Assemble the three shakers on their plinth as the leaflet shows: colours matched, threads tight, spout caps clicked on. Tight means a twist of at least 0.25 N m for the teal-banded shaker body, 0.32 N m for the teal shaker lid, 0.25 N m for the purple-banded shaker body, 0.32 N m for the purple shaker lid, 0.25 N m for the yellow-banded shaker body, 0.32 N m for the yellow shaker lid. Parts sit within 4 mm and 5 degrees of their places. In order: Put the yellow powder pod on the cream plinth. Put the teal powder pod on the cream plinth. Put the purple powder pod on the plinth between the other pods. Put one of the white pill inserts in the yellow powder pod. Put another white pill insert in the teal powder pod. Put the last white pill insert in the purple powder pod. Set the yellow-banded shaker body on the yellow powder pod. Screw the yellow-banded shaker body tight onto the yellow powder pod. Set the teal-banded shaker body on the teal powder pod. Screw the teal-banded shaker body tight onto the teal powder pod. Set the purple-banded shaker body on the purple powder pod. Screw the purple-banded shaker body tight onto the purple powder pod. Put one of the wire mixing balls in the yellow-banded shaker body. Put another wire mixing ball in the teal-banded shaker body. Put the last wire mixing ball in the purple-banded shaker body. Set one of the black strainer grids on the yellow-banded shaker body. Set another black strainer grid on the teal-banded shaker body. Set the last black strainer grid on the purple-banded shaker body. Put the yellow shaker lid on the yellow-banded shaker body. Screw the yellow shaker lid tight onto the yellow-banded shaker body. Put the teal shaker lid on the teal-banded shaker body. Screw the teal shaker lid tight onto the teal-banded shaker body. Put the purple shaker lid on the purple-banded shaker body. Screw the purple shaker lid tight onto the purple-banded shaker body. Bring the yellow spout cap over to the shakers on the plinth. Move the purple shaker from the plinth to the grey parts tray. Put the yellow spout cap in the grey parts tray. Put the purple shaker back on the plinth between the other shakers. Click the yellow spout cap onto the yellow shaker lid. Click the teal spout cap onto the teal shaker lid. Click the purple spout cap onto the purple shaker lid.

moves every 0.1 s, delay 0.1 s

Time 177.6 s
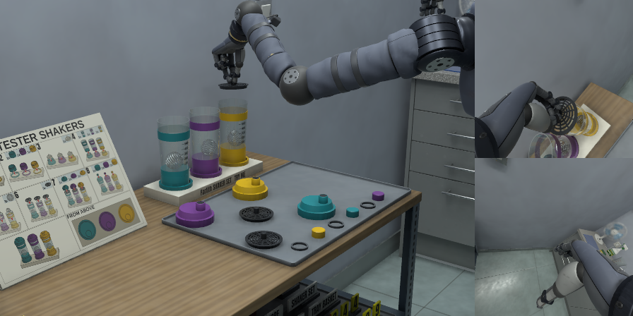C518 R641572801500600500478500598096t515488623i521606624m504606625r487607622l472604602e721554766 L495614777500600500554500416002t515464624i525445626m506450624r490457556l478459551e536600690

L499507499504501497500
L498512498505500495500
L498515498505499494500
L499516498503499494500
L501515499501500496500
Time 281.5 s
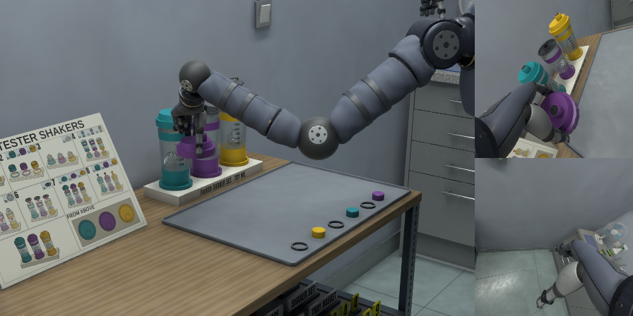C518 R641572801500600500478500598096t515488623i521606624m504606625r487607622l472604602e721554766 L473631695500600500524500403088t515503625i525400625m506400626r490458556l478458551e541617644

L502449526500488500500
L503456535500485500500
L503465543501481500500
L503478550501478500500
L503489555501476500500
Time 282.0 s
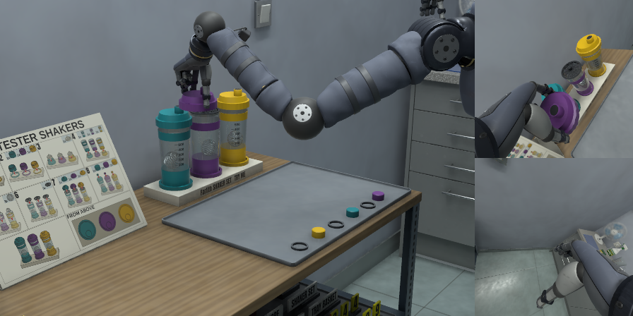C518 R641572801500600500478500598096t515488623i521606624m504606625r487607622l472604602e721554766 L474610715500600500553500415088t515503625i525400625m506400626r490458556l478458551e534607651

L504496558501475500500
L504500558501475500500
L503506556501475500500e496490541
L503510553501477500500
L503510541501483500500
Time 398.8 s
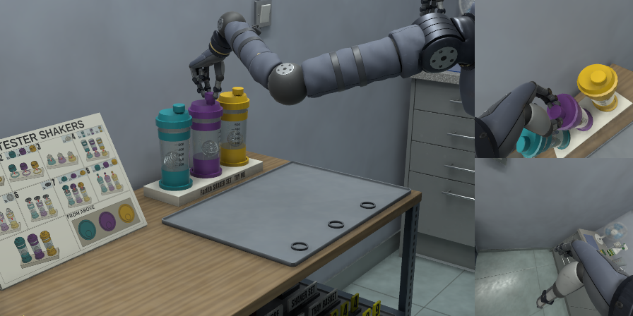C518 R641572801500600500478500598096t515488623i521606624m504606625r487607622l472604602e721553766 L480618750500600500568500427022t515473624i525436626m507435625r490457556l478458551e527592661

hold
L500506501
L500511500
L500511499
L500509499e500500497
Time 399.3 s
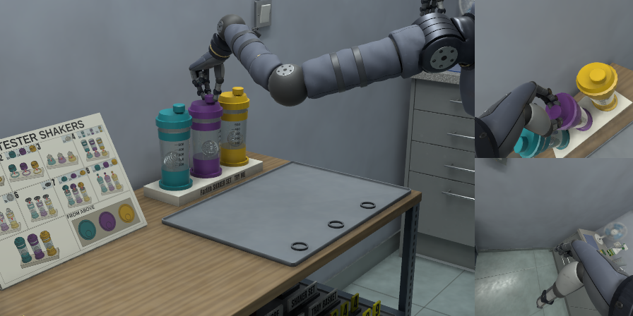C518 R641572801500600500478500598096t515488623i521606624m504606625r487607622l472604602e721553766 L480620750500600500568500426022t515473624i525437625m507435625r490457556l478458551e528593660

L500509500e499498498
L500510500e500501499
Lt505468487
L499510500
hold
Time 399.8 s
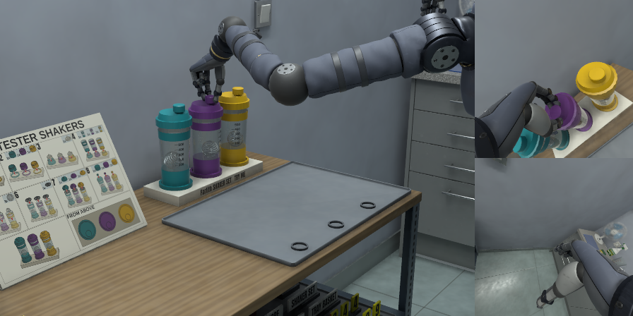C518 R642572800500600500478500598096t515488623i521606624m504606625r487607622l472604602e721553766 L480621750499600501568501426022t515473624i525437625m507435625r490457556l478458551e527592660

hold
L500504500t504475492i497513496m499512496
L500500500t501491498i499505499m500504499
L499499500t500501500i500499500m500499500
L500499500t500502500i500498500m500498500
L501494499t500502500i500497500m500497500
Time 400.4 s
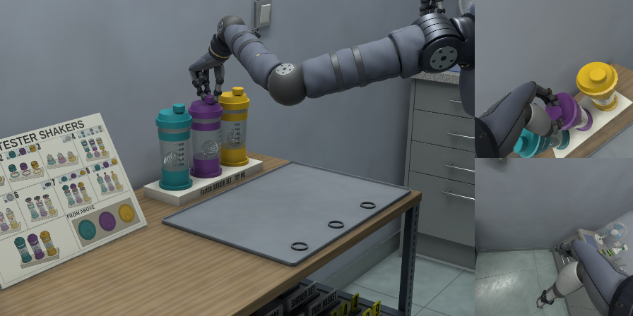C518 R641572801500600500478500598096t515488623i521606624m504606625r487607622l472604602e721554766 L480620750500600500568500426027t515476624i526435626m507433625r490457556l478458551e527592660

L502487500t500503500i500496500m500496500
L510480505t500506500i500490500m500491500r500501502l500501504
L522477510t500505500i499492500m500494500r500502506l500501503
L535481513t500502500i498495500m500497500r500501504l501502505
L544485513l500500503
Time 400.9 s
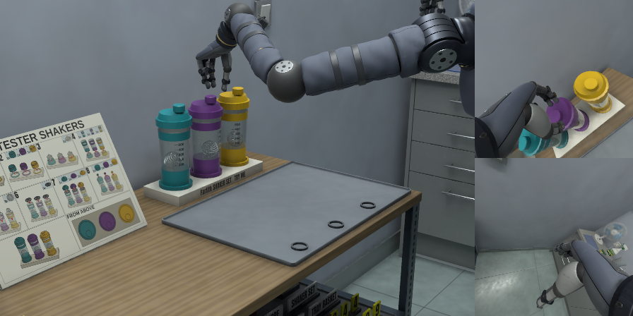C518 R641572801500600500478500598096t515488623i521606624m504606625r487607622l472604602e721553766 L489611753500600500568500426041t515481624i524425626m507425625r490459561l478460554e527591663

L547484505i499501500r500502503l500500503
L542481493r500502504l500500503
L523483479500500499500l500500502
L506486470e496481469
L498488467r500499501l501500501e499488470
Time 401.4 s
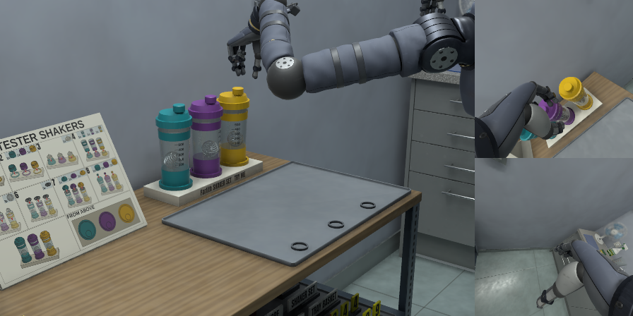C518 R641572801500600500478500598096t515488623i521606624m504606625r487607622l472604602e721554766 L505602746500600500568500427040t515481624i524426626m507426625r490461565l478460558e526586655

L492489467r500499502l501501501e504507477
L486490466
L485493469
L488496476
L492498485
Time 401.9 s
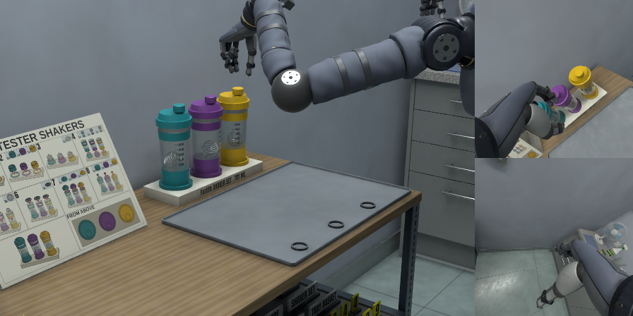C518 R641572801500600500478500598096t515488623i521606624m504606625r487607622l472604602e721553766 L500598731501600500568500426040t515481624i524426626m507426625r490460566l479461559e529595648

L496499493
hold
hold
hold
hold
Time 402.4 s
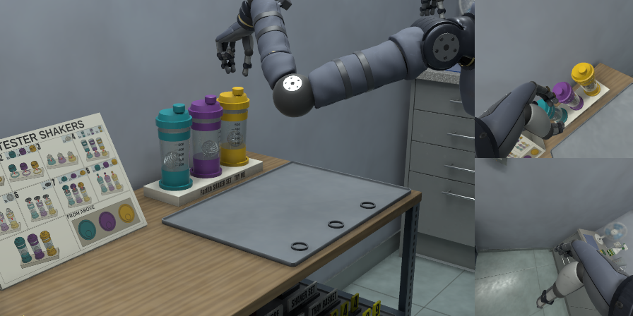C518 R641572801500600500478500598096t515488623i521606624m504606625r487607622l472604602e721553766 L499598729501600500568499426040t515481624i524426626m507426625r490460566l479461559e529595648

hold
hold
hold
hold
hold
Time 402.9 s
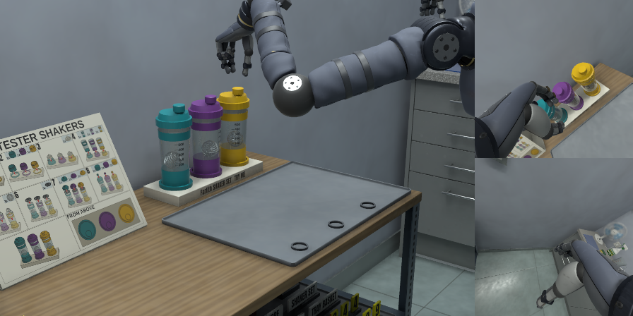C518 R641572801500600500478500598096t515488623i521606624m504606625r487607622l472604602e721553766 L499598729501600500568499426040t515481624i524426626m507426625r490460566l479461559e529595648

hold
hold
hold
hold
hold
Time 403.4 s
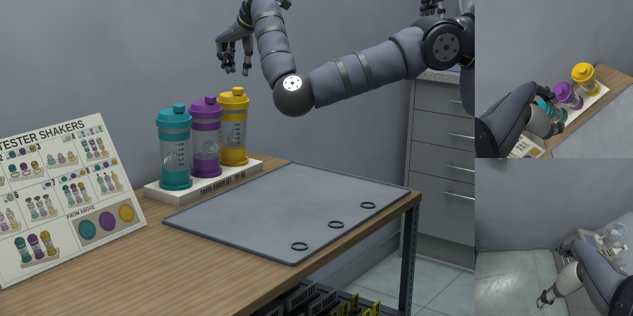C518 R641572801500600500478500598096t515488623i521606624m504606625r487607622l472604602e721553766 L499598729501600500568499426040t515481624i524426626m507426625r490460566l479461559e529595648

done
